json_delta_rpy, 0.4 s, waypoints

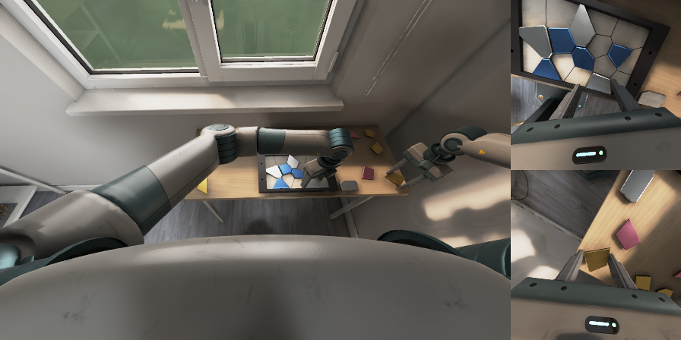R 405 -605 51, 0 -1 -100, 92 39 0, 60. L 405 -249 47, 0 0 -100, 41 -91 0, 73. Base. Camera 119 -7 701, 47 -1 -88, -2 -100 0

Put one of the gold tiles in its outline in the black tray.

{"right": {"position": {"x": 32.2, "y": 89.2, "z": 30.0}, "rotation": {"roll": 0.0, "pitch": -0.1, "yaw": -25.7}, "grip": 0.39}, "left": {"position": {"x": 22.4, "y": 99.5, "z": 10.0}, "rotation": {"roll": 0.0, "pitch": -0.1, "yaw": 12.0}, "grip": 0.50}, "base": {"forward": -0.5, "left": -0.3, "turn_left": 0.0}}
